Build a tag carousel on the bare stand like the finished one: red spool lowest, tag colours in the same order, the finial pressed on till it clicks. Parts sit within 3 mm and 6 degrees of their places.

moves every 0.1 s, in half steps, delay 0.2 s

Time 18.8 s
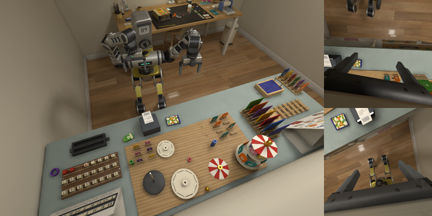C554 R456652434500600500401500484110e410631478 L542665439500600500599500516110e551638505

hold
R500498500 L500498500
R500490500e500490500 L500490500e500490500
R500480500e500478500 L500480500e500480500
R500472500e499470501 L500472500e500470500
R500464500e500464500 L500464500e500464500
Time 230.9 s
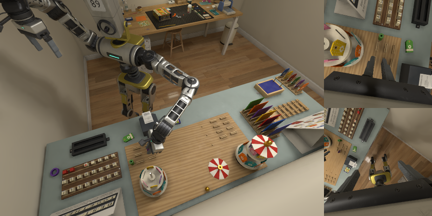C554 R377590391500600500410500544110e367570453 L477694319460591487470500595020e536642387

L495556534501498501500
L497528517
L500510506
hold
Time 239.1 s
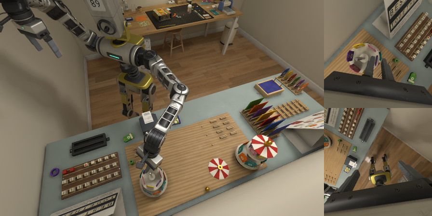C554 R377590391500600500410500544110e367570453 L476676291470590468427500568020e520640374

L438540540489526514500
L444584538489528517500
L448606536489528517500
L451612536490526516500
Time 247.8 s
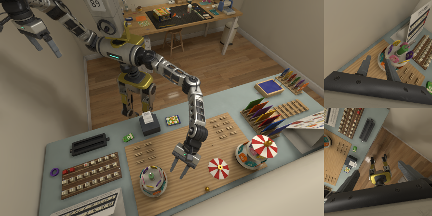C554 R377590391500600500410500544110e367570453 L519676285464571439414500550041e538640390

L605562527500458500500
L604564528500456500500
L604564528500456500500
L605564527499456499500
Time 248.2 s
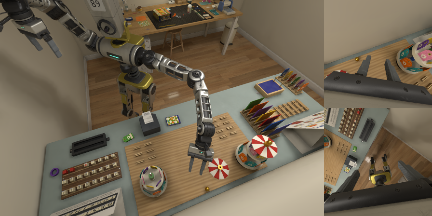C554 R377590391500600500410500544110e367570453 L542689290486571431402499520041e544638399

L605564527500456497500
L604564528501458499500
L601564528500458500500
L587554526500464500500
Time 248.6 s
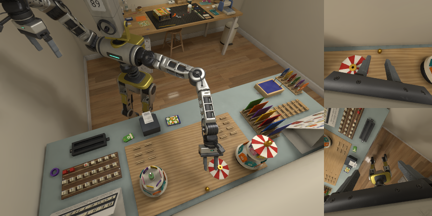C554 R377590391500600500410500544110e367570453 L562701295507571429400500491041e546638401

L562538516500474500500
L535522509500484500500
L516508504
hold
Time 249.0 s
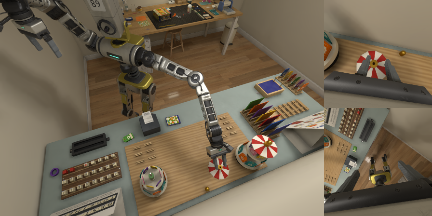C554 R377590391500600500410500544110e367570453 L578712300523570433405499468041e544642399

L500500500
hold
L500504500
L500512500
L501522499
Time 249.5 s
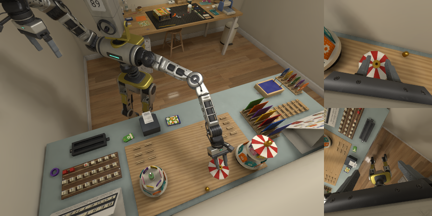C554 R377590391500600500410500544110e367570453 L580712301524571433406500466041e544642398

L501532499501500499500
L501532499
L501522499
L500510500
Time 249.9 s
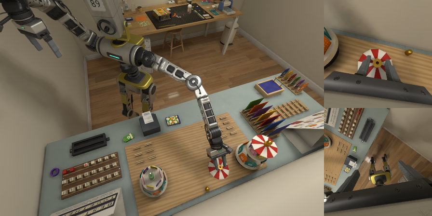C554 R377590391500600500410500544110e367570453 L580718300524571434406500466041e542645397

hold
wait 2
L500500500500500500460
hold
hold
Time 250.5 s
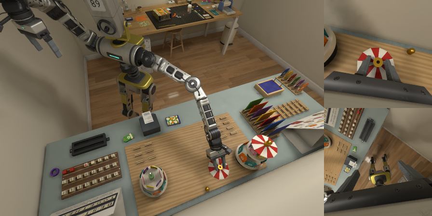C554 R377590391500600500410500544110e367570453 L580720300524571434406500466041e541647395

hold
hold
hold
hold
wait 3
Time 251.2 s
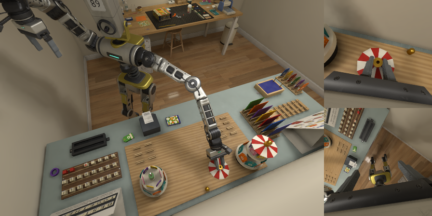C554 R377590391500600500410500544110e367570453 L580720300524571433406500466025e541647396

L500488500
L497470503
L492434511
L482404521
L475384529
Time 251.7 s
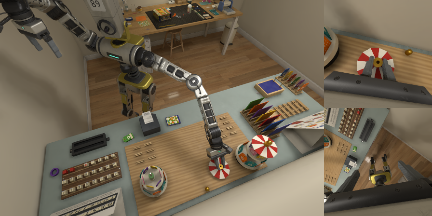C554 R378590391500600500410500544110e367570453 L579713301524571434406501466025e544642399

L471378533e531438569
L469376534e524450570
L469376534
L471374533
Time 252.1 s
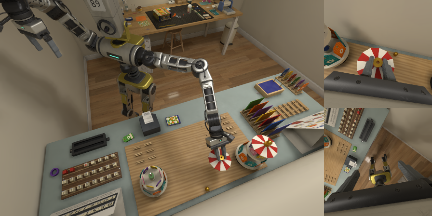C554 R377590391500600500410500544110e367570453 L574690307525571434406501466025e549630410

L471374533
L469376534
L471382533
L476408524e502492521
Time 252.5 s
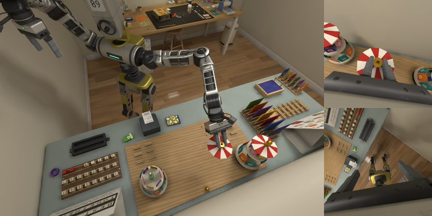C554 R377590391500600500410500544110e367570453 L567660316525571434406501466025e552619424

L485438516e502498510
L492470506
hold
L499498499
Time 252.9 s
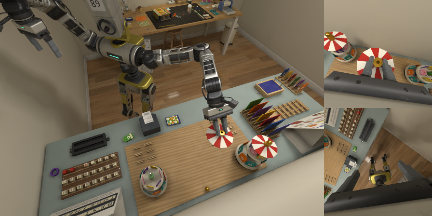C554 R377590391500600500410500544110e367570453 L563645320524571434406501466025e552618427

hold
B500500499
B500500491
B500500475
L499500499 B500500458
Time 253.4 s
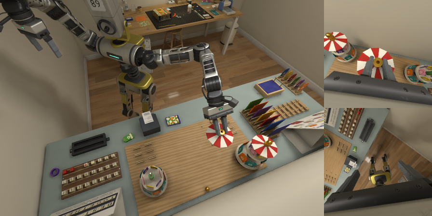C554 R377590391500600500410500544110e367570454 L563645319524571434406500467025e552618426

R496500501 L496500499 B500500445
L496498499500502500500 B500500437
R499500501 B500500435
B500500439
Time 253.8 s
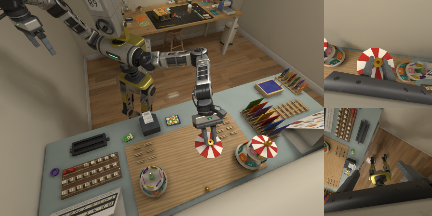C554 R368590398500600500416500554110e365570462 L544645306516571431403500477025e546618414

L500500500 B500500448
B500500461
R501500499 L501500501 B500500478
L504500501
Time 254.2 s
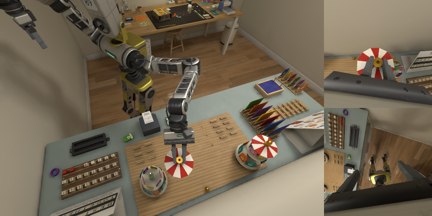C554 R355590412500600500427500569110e364570475 L511645289503571430400500496025e533618395

R504500499
L503500500
R500500500
L500500500500498500500
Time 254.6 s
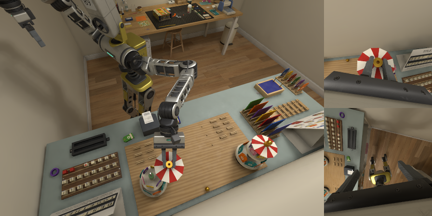C554 R354590415500600500430500571110e364570477 L505645286500571429400500500025e530618391

hold
hold
hold
R500504500 L500504500
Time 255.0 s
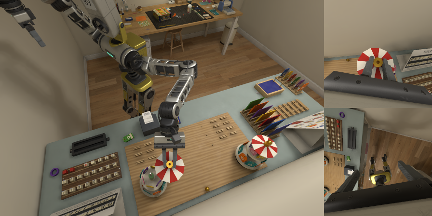C554 R354590415500600500430500571110e364570477 L505645286500571429400500500025e530618391

R500516500e500516500 L500516500e500516500
R500532500e501534499 L500532500e500534500
R500544500e499542501 L500544500e500544500
R500550500e497540506 L500548500e501542501
R500548500e497540506 L500548500e501540501
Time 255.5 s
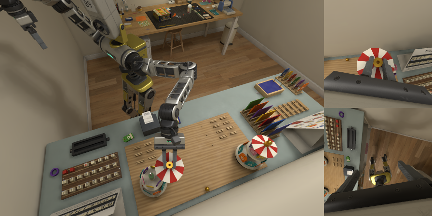C554 R353594415500600500430500571110e364574478 L505649286500571429400500500025e530621391

R500540500e500540500 L501542501e500540500
R500526500e504542493 L500528500e499538499
Re504526493 L500510500e499522499
R500502500
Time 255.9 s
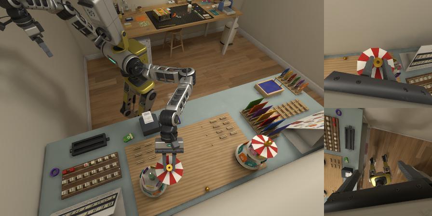C554 R353605415500600500430500571110e364582478 L505659286500571429400500500025e530630391

hold
hold
hold
L496484499500506500500
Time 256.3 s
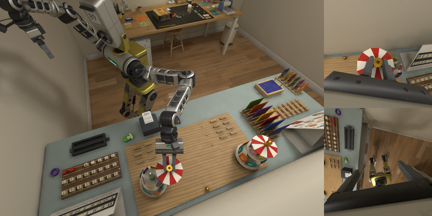C554 R354606415500600500430500571110e364586477 L505660286500571429400500500025e530633391

L487466499500512500500
L459462494500522500500
L429472487500530500500
L415496484500530500500
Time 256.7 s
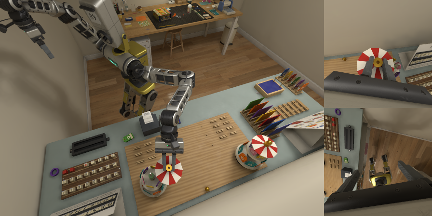C554 R354606415500600500430500571110e364586477 L504657286497571430400500504025e530633391

L419516486499526501500
L446520489499516501500
L476516496500506500500
L494508500500502500500
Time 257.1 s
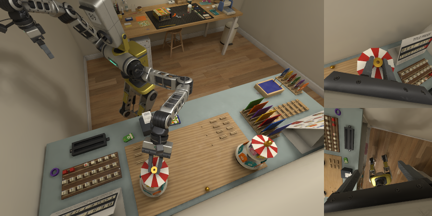C554 R353606415500600500430500571110e364586477 L487655283482571432403500525025e526637383

hold
hold
hold
L500502500
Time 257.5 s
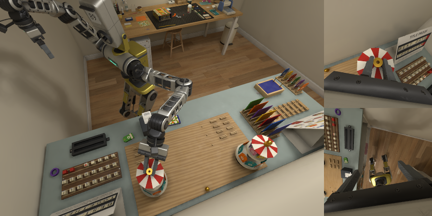C554 R353606415500600500430500571110e364586477 L484657282480571432404500528025e526638382

L500506500
L500510500
L501512501
L501510501
L500506500
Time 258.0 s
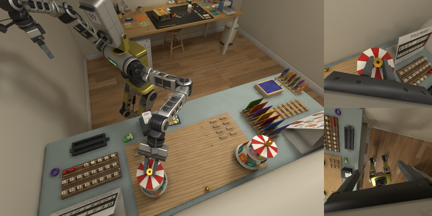C554 R353606415500600500430500571110e364586477 L484659282480571432404500528025e526638382

hold
hold
hold
L500512500
L500528500
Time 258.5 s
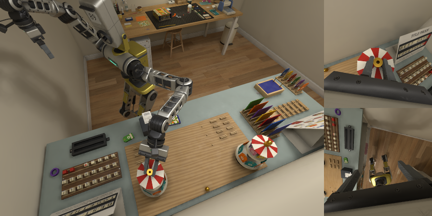C554 R353606415500600500430500571110e364586477 L484660282480571432404500528025e526638383

L500540500
L500544500
L500532500
L500516500
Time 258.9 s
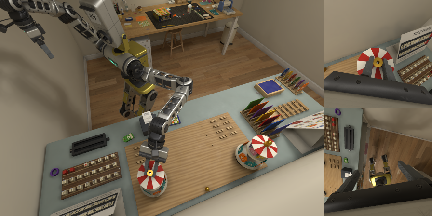C554 R354606415500600500430500571110e364586477 L484667282480571432404500528025e527637384

L500506500
hold
hold
L500504500500500500517
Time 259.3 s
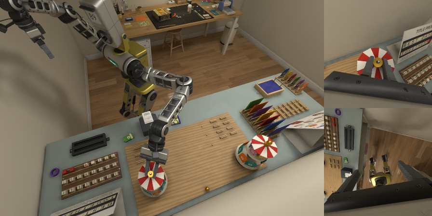C554 R354606415500600500430500571110e364586477 L484670282480570432404500528025e527637384

hold
hold
hold
L500496500
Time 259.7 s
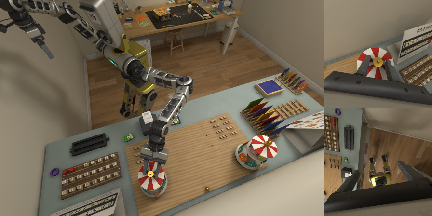C554 R354606415500600500430500571110e364586477 L484670282480570432404500528042e527637384

L500486500
L501472501
L510450504500494500500
L524436510500486500500e503498506
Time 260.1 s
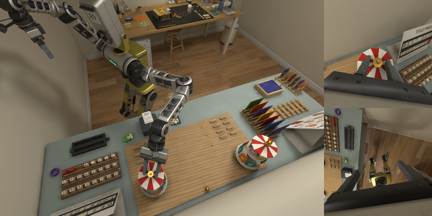C554 R353606415500600500430500571110e364586477 L484667282480570432404500528042e527637384

L557450522500478500500e513490524
L588474527500472500496
L606504514500468500500
L606530497500468500500
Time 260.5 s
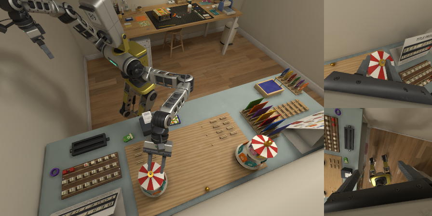C554 R353606415500600500430500571110e364586477 L493657286489570430401500516042e528636387

L599560484500468500500
L589582480500468500500
L583594478501470499500
L580596478501470499500
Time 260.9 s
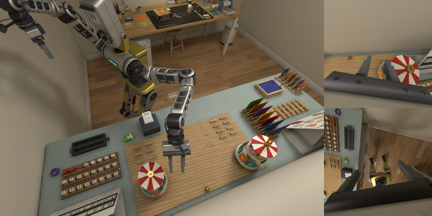C554 R353606415500600500430500571110e364586477 L516666285506570429400500491038e531633393

L580598478500468500500
L582598479500468500500
L582596479500468500500
L579596479500468500500
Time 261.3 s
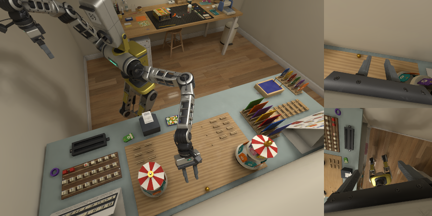C554 R353606415500600500430500571110e364586477 L536690279524571434406500466038e528637386

L579596479500470500500
L576592479499470499500
L558572484499476499500
L535548490501484499500
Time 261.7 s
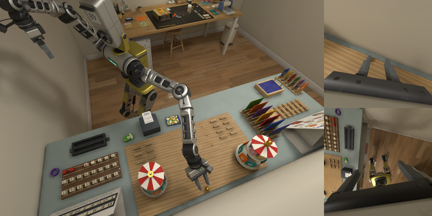C554 R353606415500600500430500571110e364586477 L552708275537571440415500447038e524644378

L518522496
L504506499500498500500
L500500500
hold
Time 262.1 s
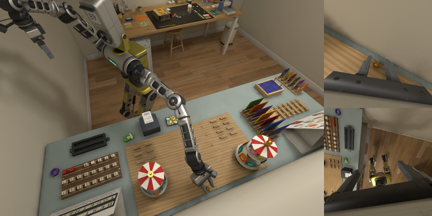C554 R353606415500600500430500571110e364586477 L559717274543571444421500439038e516653370

L500502500
L499508499
L499516499
L499526499
L499532499
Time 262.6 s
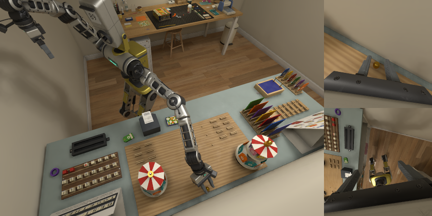C554 R354606415500600500430500571110e364586477 L558718273543571444421500439038e516654369

L497528500
L499516501
L501506501
hold
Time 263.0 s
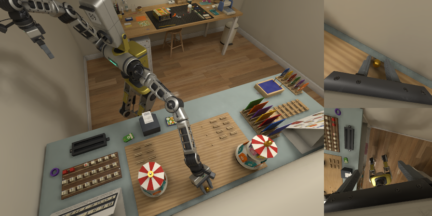C554 R354606415500600500430500571110e364586477 L558724273543571444421500439038e514657368

hold
L500500500500500500462
hold
hold
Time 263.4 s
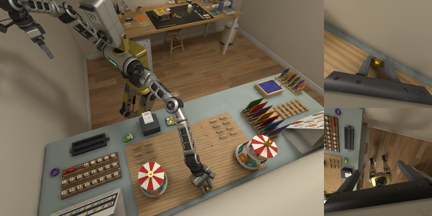C554 R354606415500600500430500571110e364586477 L558724273543571444421500439038e514657367

hold
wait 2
L497488500
L492472500500502500500
L475446503500510500500
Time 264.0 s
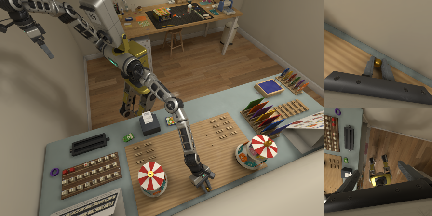C554 R354606415500600500430500571110e364586477 L558724273543571444421500439021e514657367

L453424505500520500500
L436408508500526500500e547446552
L422404508500530500500
L418402510499534501500
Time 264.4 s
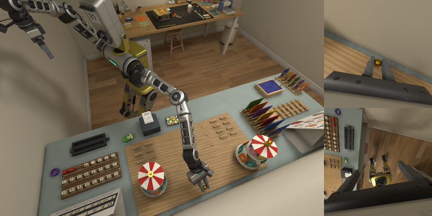C554 R354606415500600500430500571110e364586477 L551711274538571440415501447021e520649373

L417402508500534500500
L417402508501534501500
L415402510501534501500
L415402510500534500500
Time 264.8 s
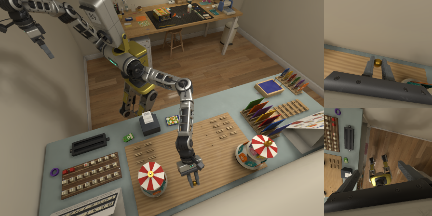C554 R354606415500600500430500571110e364586477 L533689276522570433405501469021e527640383

L417404508500534500500
L415408510501534501500e499506496
L410418510501534501500
L398442510499532501500
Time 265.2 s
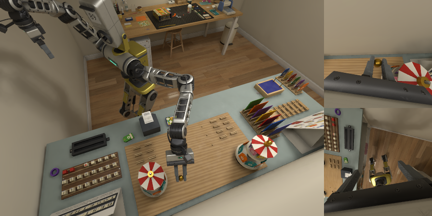C554 R353606415500600500430500571110e364586477 L513666279502571430400500497021e529637387

L388472511499532501500
L398500513500530500500
L418518510500526500500
L452522506500516500500
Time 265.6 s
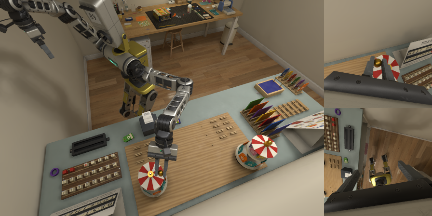C554 R353606415500600500430500571110e364585477 L490658281486571431402500521021e527639383

L483518503
L497510500500502500500
hold
hold
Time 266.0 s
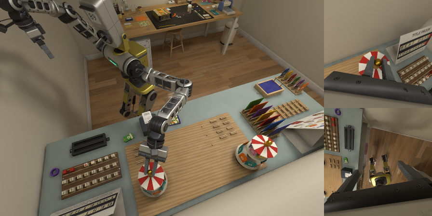C554 R354606415500600500430500571110e364585477 L484662282481571432404501528021e526640382

hold
L501502501
L501506501
L501510501500500503500
L500512500
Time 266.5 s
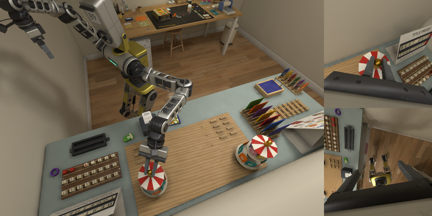C554 R354606415500600500430500571110e364585477 L484662282480571432404501528021e526640382

L500508500
L500506500
hold
hold
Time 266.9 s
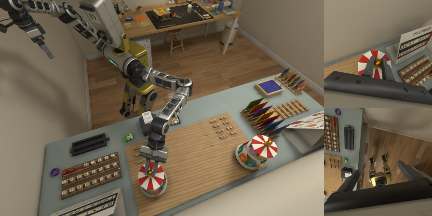C554 R353606415500600500430500571110e364585477 L484665282479570432404499528021e527639383

hold
L500504500
L500506500
L500510500
L501514501
